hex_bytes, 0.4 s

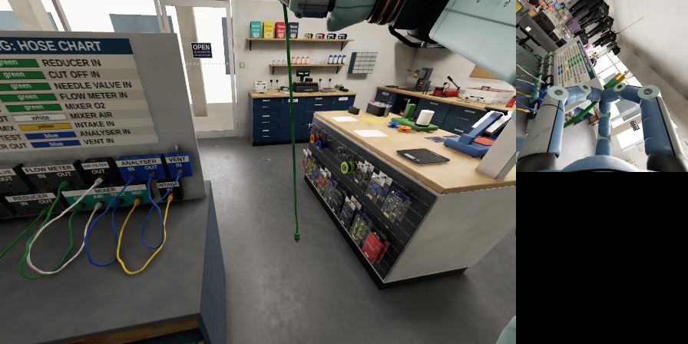R 31 -99 408, -95 -17 25, 30 -51 81, 0, tips 0 -7 134, 7 3 128, -5 8 134. Base. Head -17 32. Camera 562, 0 52 85, 100 0 0

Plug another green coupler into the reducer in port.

800800800800800800EA58008008008008008008008008006C69F7739800800
